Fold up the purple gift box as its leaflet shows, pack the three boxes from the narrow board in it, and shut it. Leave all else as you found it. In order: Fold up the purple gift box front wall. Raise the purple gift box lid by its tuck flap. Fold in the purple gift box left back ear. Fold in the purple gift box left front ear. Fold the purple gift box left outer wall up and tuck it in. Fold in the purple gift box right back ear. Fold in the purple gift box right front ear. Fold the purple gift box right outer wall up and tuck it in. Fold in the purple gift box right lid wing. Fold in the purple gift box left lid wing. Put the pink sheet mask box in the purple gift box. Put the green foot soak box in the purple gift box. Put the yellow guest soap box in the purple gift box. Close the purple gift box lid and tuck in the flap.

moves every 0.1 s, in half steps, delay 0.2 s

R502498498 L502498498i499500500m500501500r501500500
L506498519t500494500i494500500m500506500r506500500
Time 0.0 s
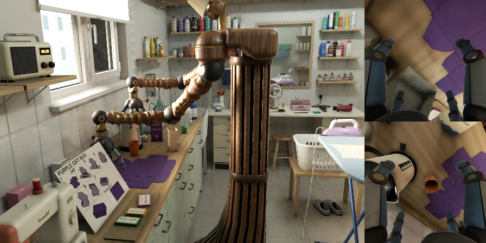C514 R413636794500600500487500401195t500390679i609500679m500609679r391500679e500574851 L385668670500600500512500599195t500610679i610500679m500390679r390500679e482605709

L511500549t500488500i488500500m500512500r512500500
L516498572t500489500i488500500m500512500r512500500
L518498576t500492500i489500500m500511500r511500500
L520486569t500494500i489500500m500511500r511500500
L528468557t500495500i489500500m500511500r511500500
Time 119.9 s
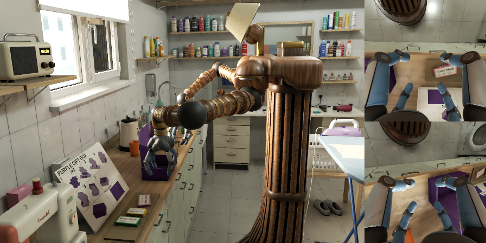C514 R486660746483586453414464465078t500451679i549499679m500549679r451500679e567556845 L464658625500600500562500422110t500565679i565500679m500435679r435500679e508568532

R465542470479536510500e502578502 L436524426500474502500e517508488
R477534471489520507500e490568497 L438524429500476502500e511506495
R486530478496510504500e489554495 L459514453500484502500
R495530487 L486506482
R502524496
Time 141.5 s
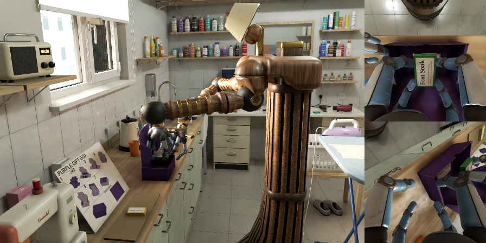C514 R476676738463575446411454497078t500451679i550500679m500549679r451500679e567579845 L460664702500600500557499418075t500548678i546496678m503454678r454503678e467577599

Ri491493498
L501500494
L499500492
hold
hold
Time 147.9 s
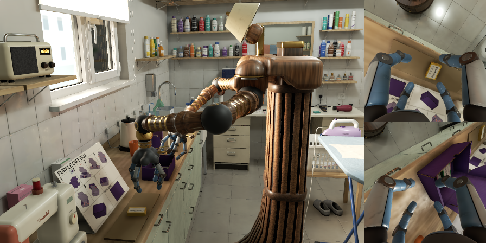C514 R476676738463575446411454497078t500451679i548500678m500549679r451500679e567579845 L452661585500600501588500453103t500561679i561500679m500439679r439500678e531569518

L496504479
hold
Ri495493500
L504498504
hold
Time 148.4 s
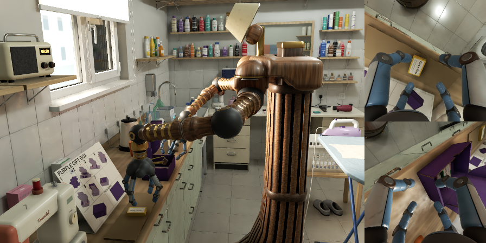C514 R476676738463575446411455497078t500451679i549500678m500549679r451500679e567579845 L450665573500600500590500456103t500561679i561500679m500439679r439500678e534570516

hold
L504498504
L503498506
Ri495493500
hold
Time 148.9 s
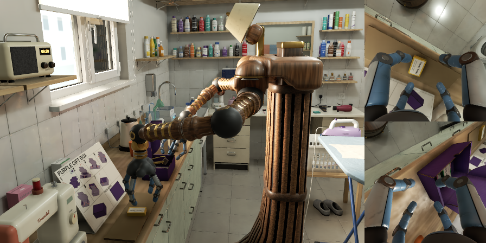C514 R476676738463575446411455497078t500451679i549500679m500549679r451500679e567579845 L450665574500600500590500456103t500561679i561500679m500439679r439500678e534570516

hold
L489526513500526500500
L477554524500552500500e458526519
L475566525500556500500
L479560522500546500500t500497500i497500500m500502500r502500500
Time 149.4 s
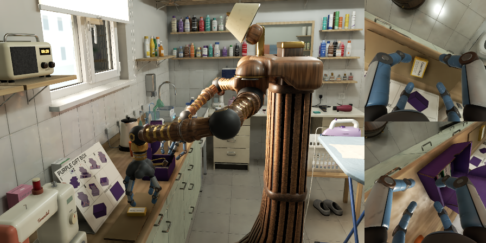C514 R476676738463575446411454497078t500451679i549500679m500549679r451500679e567579845 L448671576500600500580500440103t500561679i561500679m500439679r439500678e530573518

L490558513500526500500t500491500i492500500m500508500r508500500
L499550506t500488500i488500500m500512500r511500500
L504530502t500487500i488500500m500512500r511500500
Lt500487500i488500500m500512500r511500500
Ri494494499 Lt500487500i488500500m500512500r511500500
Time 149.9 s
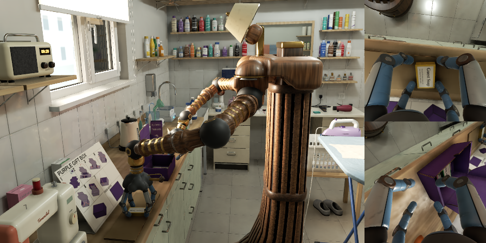C514 R476676738463575446411455497078t500451679i549500679m500549679r451500679e567579845 L445685579501600500565500424080t500549679i550500679m500450679r449500679e525582521

L502498502t500498499i496500500m500501500r501500500
Lt500497498i495500498m499508497r506499498
Lt500494496i490499495m499515494r513497495
Lt500489495i485500493m499519493r517498493
Lt500491496m499517494
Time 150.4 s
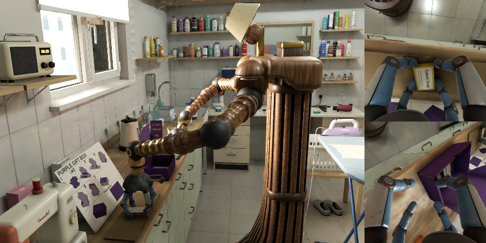C514 R476676738463575446411455497078t500451679i549500679m500549679r451500679e567579845 L445685579500600500565500424067t500540678i542501678m501454679r454502679e525582521

Lt500496498i489499496m496516494r516495494
Lt500499500i493497498m495517494r513493496
Lr512492496
Lm494517494r512491497
Lr512491496
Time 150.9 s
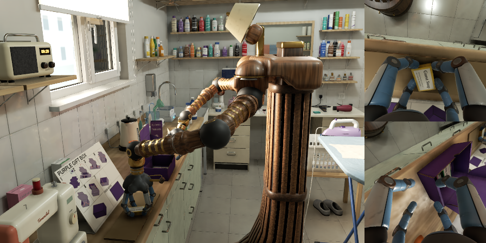C514 R476676738463575446411454497078t500451679i549500678m500549679r451500679e567579845 L445685579500600500565500424059t500535676i537502676m503456678r458505676e525582521

Ri495493500 Lr513490496
Lm494517494
hold
L500498500m493516494r513489495
hold
L500498500i494497498
Lt500499500m492516494r513489495
Lr513488495
hold
L502478500e496480500
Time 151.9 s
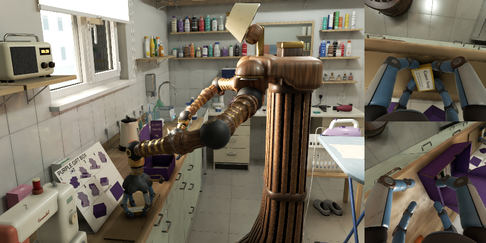C514 R476676738463575446411454497078t500451679i550500679m500549679r451500679e567579845 L444685579500600500565500424059t500534676i536501676m503455678r458504677e525582521

L502442500t500501500m491517494r513488495
L504418504i495497498
Ri494494500 L505414509
L511422525t500499500i496497499e494458501
L522436553t500496499i492499497m497516495r513497496e485460504
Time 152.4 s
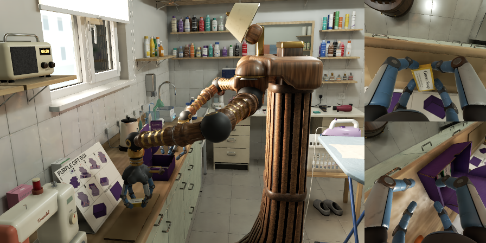C514 R476676738463575446411454497078t500451679i550500679m500549679r451500679e567579845 L445668580500600500565500424061t500535676i536501676m502455678r457503677e526573520

L533450580500502500500e474470513
L541458601r513496496e464480520
L547466616500504500500r513494496e453490527
L555476623e444494534
L558484625500504498500e435502541
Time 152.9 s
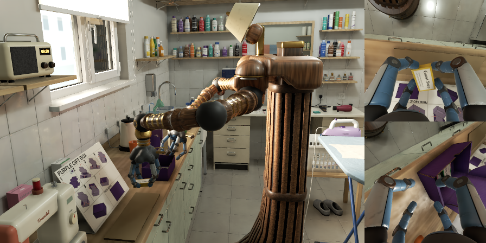C514 R476676738463575446411454497078t500451679i550500679m500549679r451500679e567579845 L454657602499600500564500423059t500534676i536501676m503456678r458505677e520565523

Ri494493499 L562492630500506498500r512493496e426510550
L562498632502506498500e419510561
L562500632502506498500e413514575
L556502631r513492496e408520588
L544504632502504500500e408522602
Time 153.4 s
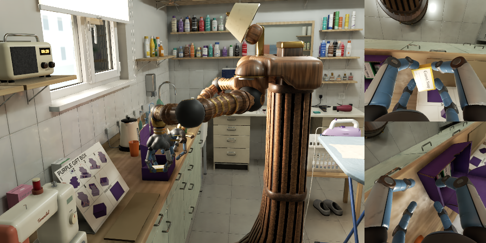C514 R476676738463575446411454497078t500451679i550500679m500549679r451500679e567579845 L472655641500600499560500420059t500534676i536501676m503456678r458505677e499566539

L532504630e413520611
L522508627e420524620
Ri493493499 L516510627e430528625
L516510627502502498500e440526626
L509510620i492498497e452522621
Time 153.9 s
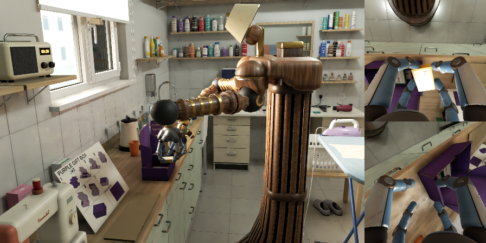C514 R476676738463575446411455497078t500451679i550500679m500549679r451500679e567580845 L479657677500600499559499419059t500534676i536501676m503455678r458504677e476572570

L496514604e464518603
L471514579r513492496
L442514548
Ri492492499 L421512525
L412516512m496516494r513492495e498510514
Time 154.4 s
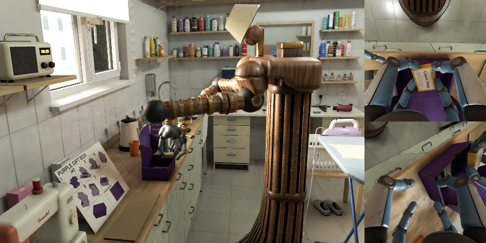C514 R476676738463575446411455497078t500451679i551501679m500549679r451500679e567580845 L474661699501600499558499419059t500534676i536501676m503455678r458504677e468576596

L429514506e499506512
Ri492492499 L464506500r513491495
Li492497497
Lm495516494
Ri491492499
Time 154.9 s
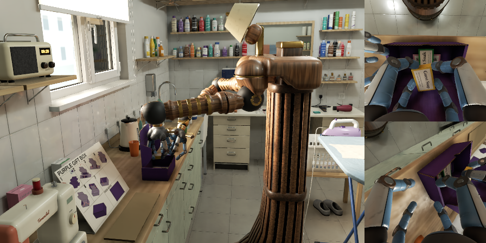C514 R476676738463575446411454497078t500451679i550500679m500549679r451500679e567579845 L460664702501600500558499419059t500534676i536501676m503455678r458504677e467577598

Lm495517494
Lt500498499
L501500494
hold
L500500496
hold
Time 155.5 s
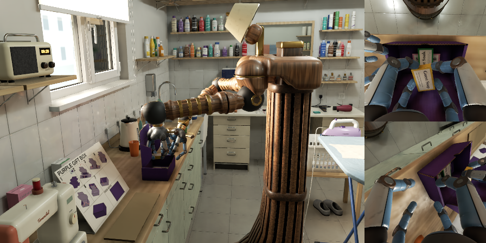C514 R476676738463575446411454497078t500451679i550500679m500549679r451500679e567579845 L460664701500600500558500419059t500534676i536501676m503455678r458504677e467577598

Lt500499499
L502500498t500497498i490497495m494519493r515491494
L502520498t500489495i479497490m494530487r526491488
L500548498t500484492i472497485m495537482r533491483
L500556498m495538482e501528510
Ri491492498 L500550496t500488494i476497488m494539481r528488487
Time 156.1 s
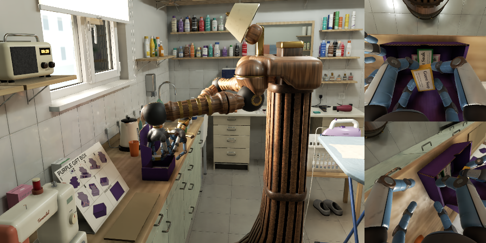C514 R476676738463575446411454497078t500451679i550500679m500549679r451500679e567579845 L460669701500600500558500419056t500530674i532501674m503455678r462505675e468581598

L500540496t500494497i484497493m492540480r522484490
L502536496i487497494r518482492
L502522498r517480492
Lt500496498i489497494m493533485r516488492
Lt500498499i495499498m497515495r506493497
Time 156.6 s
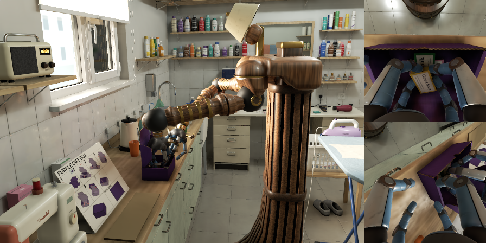C514 R476676738463575446411454497078t500451679i549500679m500549679r451500679e567580845 L460680701500600500558500419051t500525672i525502672m505455678r470510673e468587599

Lt500500499i500499500m500500501r499500500
Lt500501500i501500500m500499500
Lt500502500i501500500m500499500r498499501
Lt500502500i502500500m500499499r498499500
Lt500506501i505499501m499497500r495498501
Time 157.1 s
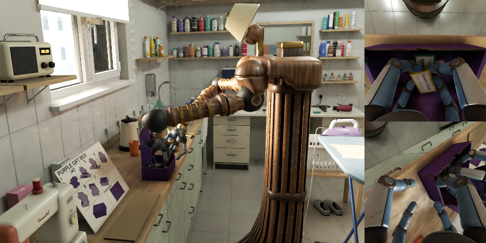C514 R476676738463575446411454497078t500451679i549500679m500549679r451500679e567580845 L460680701500600500558500419055t500527672i527502672m505452679r469511673e468587599

Lt500517504i518499504m497490500r483496504
L502500498t500523505i525499505m495485500r474491505
Lt500520505i522499505m496490500r481492504
Lt500512503i514499503m498497500
Lt500506501m499502500
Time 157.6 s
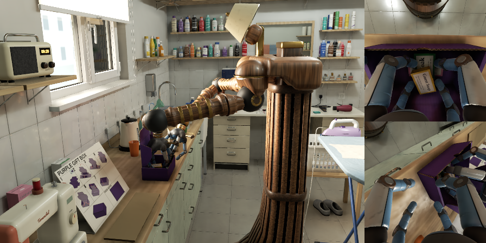C514 R476676738463575446411454497078t500451679i549500679m500549679r451500679e567580845 L460680701500600500558500419092t500551677i550501677m501439679r446502678e468587599

Lm500504500
Li502500500
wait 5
Lr499499500
hold
L502498500
hold
hold
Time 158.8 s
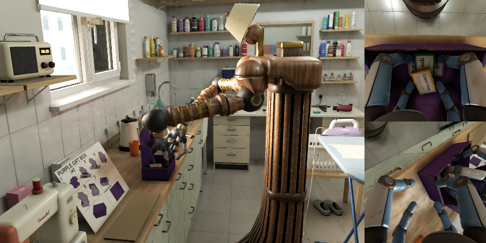C514 R476676738463575446411454497078t500451679i549500679m500549679r451500679e567580845 L460680701500600500558500419095t500557679i557500679m500442679r443500678e468587599

hold
L500454498
L502408498500500502500e494450495
L504386498502500504500e495434493
L510384499501500508500e495430493
L514378498501500512500e497424492
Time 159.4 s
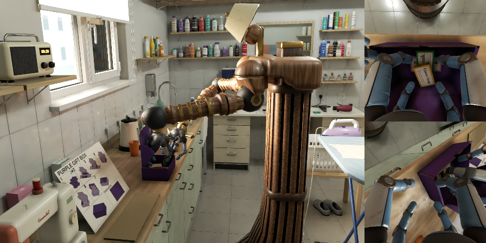C514 R476676738463575446411454497078t500451679i549500679m500549679r451500679e567579845 L460667701499600500558501419094t500557679i557500679m500442679r443500678e468577597

L516374498502502514500e503424494
L512372497502500516500e503420492
L511378495502500514500t500504500i503500500m500497500r497500500e507428495
L496378500501500510500t500508500i508500500m500493500r492500500e506432499
L484394502e507444507
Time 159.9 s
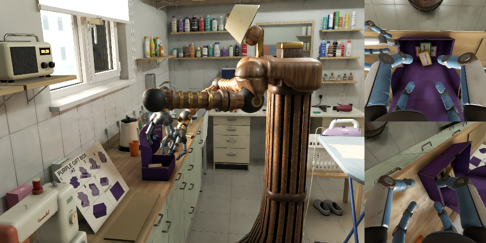C514 R476676738463575446411455497078t500451679i550500679m500549679r451500679e567579845 L463634701486599503557511419095t500557679i557500679m500442679r443500678e468556594

L457416505e505460511
L433444509e500480516
L408472514e495494524
L396490514e493506527
Ri491493499 L394500514e490516533
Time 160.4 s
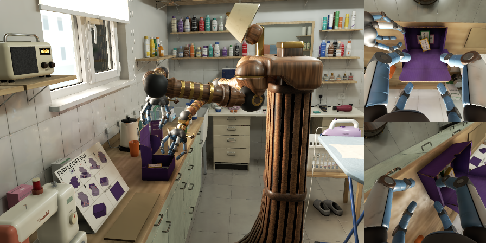C514 R476676738463575446411454497078t500451679i549500679m500549679r451500679e567580845 L451611703483599503557512419109t500564678i564500679m500436679r435500678e469547597

L400506513e490516537
L422520509e493516527
L447534506
L474548501
L494554499
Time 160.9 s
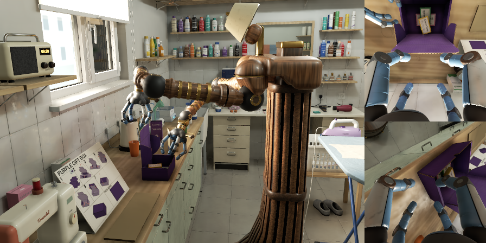C514 R476676738463575446411454497078t500451679i550500679m500549679r451500679e567579845 L426614707484599502557511419109t500564678i565500679m500436679r435500678e467551605

Ri490493498 L502536498
hold
L502500496
hold
hold
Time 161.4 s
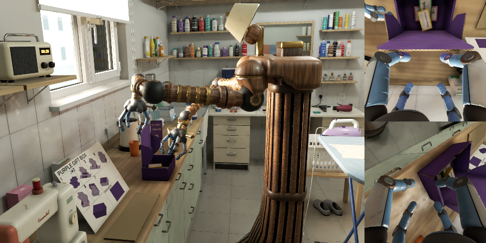C514 R476676738463575446411454497078t500451679i549500679m500549679r451500679e567579845 L424622707483599503557512419109t500564678i565500679m500436679r435500678e467555605

hold
L543502491498500486500e500504498
L584508485497500473500e498514496
L590516484495500471500e498522496
L578524485495500471500e498526500
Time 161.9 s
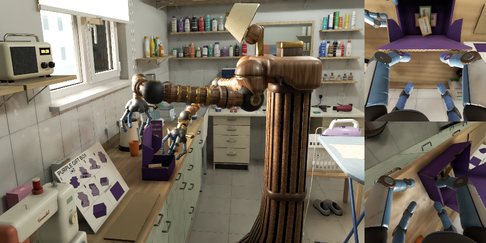C514 R476676738463575446411454497078t500451679i549500679m500549679r451500679e567579845 L433623706492600501558506419109t500564678i564500679m500436679r435500678e467556604

L572534488495500469500e498534502
Ri491492499 L568538487495502469500
R500498500 L560540489495502471500
R498486500506498501500 L549536491497500475500
R498476500 L541536491496500479500
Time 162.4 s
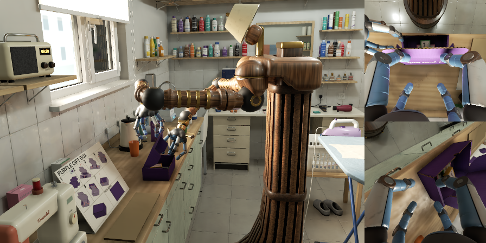C514 R476675738463576446411455497078t500451679i548498679m500549679r451500679e567579845 L454633702521598497557485419109t500564678i564499679m500436679r435500678e466565603

R502472502i493497498 L537536490496500481500i502501500
R507476513i498499499 L537536492498500482500i502501501e499532510
R505484525502498500500i505506501 L535536494498500482500
R489490525508484497500i508507501e477468493 L531534493498500486500
R474494515515468494500i507506501e451488484 L527532493499500492500
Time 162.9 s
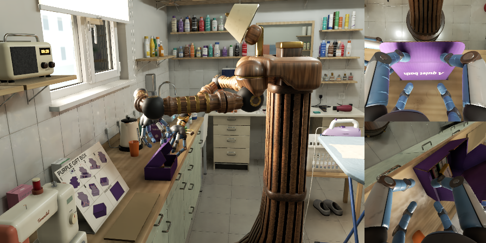C514 R476670742464577447411455495078t500451679i543494678m500549679r451500679e568572846 L463642701536593494554474420109t500564678i564500679m500436679r435500678e466574604

R467492508519460492500e440502479 L523530494499500494500
R455492507521454490500 L525534493500500498500
R437488509526452485500 L529536493501502506500
R413488502527466477500e367508429 L529540491502500514500e502516496
R394486494525484473500t500499500i501500500m500502500r498500500e363540412 L527536493504500521500e504506482
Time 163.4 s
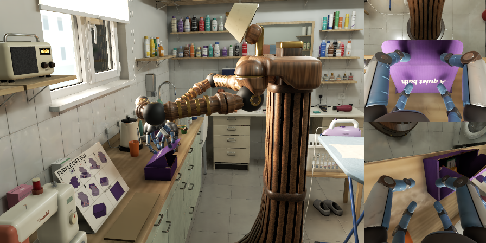C514 R465669746490588453417467455078t500451679i549500679m500549679r451500679e550569839 L470652700539592493552472419109t500564678i565500679m500436679r435500678e467581602

R396492478525494471500t500493500i507500500m500507500r493500500e366556399 L525534493505500527500
R406496457523496472500t500490500i510500500m500511500r489500500e368564381 L521532494505500529500
R422498439521494474500e380558370 L517526494505500525500
R440502427519494478500t500496500i505500500 L515522496504500521500i500500499
R451506420516494480500 L512520497502500518500
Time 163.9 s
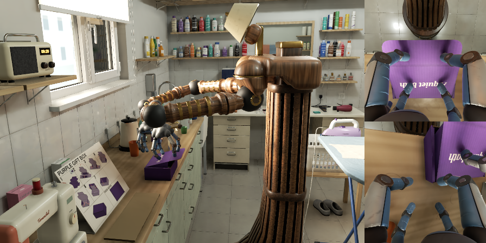C514 R440667740519594471418499443097t500442679i558500679m500558679r442500679e516582812 L474661699518598497557487419109t500564678i566500679m500436679r435500678e468581597

R456508423514494481500 L510518497502500516500i499500499
R462510429514494483500 L508518497502500516500
R465510434514494483500 L508518497502500514500
R473522435509496489500e455512362 L508516499502500514500
R481540435506498497500 L506516499502500514500i499501501
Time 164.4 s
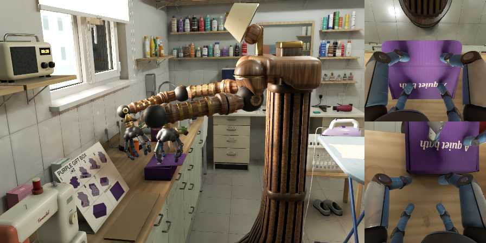C514 R428669721539591483424521439100t500441679i559500679m500560679r440500679e495585776 L476667698503600500558498419109t500564678i566500678m500436679r435500678e468581596

R493552453 L506510501501500510500
R504554468 Li499501501
R506536485 Li499501501
hold
R502500500
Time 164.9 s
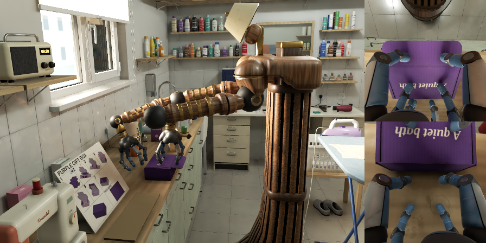C514 R426681710541590486425525438100t500441679i560500679m500560679r440500679e491591758 L477668698496600501558503419109t500565678i564500678m500436679r435500678e468582595

hold
L502504498i500501501
R514498502 L519510494500500514500t500500501
R526498501 L537516490503500530500t500501501e497494508
R534498502 L541522491503500545500r501501501
R532498504e505498525 L531528495504500551500i502503501r502503501
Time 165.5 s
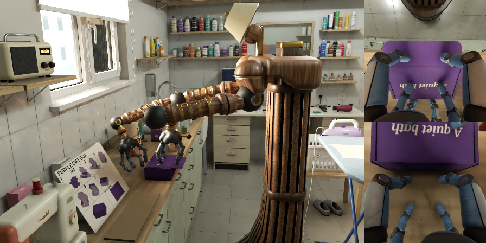C514 R427681710540590486425524439100t500441679i560500679m500560679r440500679e492591763 L478669698490599503558508419108t500563679i564498679m500436679r434498678e468580595

R520498502 L517530496506500551500i503505502
R508498499 L504526498505498547500i504504502r503503500
L502516500503498530500r501501500
Li503502501r500499500
Rt500499500 L500498498495500489500t500499499
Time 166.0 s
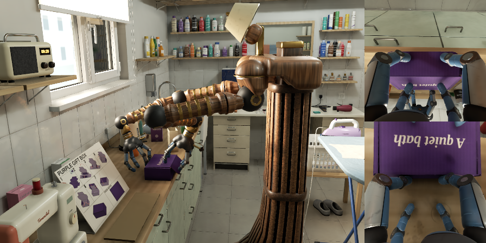C514 R432681710540591486425524439100t500441679i559500679m500560679r440500679e493590768 L483673697450586509549537421110t500565679i563501679m500435679r436501679e467585605

L502492496492500467500i504501501e503480470
L508484497491498457500i503500501e502474464
L514480498493498457500i501499500r500501500e504480468
L522490498496500477500
Rt500499500 L528502497499500506500i499498499
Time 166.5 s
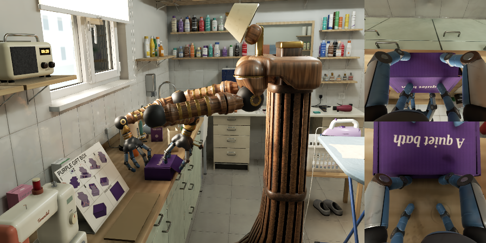C514 R432681710540590486425524439100t500441679i559500679m500560679r440500679e493590768 L485671696470595505555521420109t500564678i567502680m500435679r435499679e468580599

L522510498502500520500i498499499
L506508501504500521500
L498510502503500525500
L500510500505500531500
L502508500506500537500i499499500e495512546
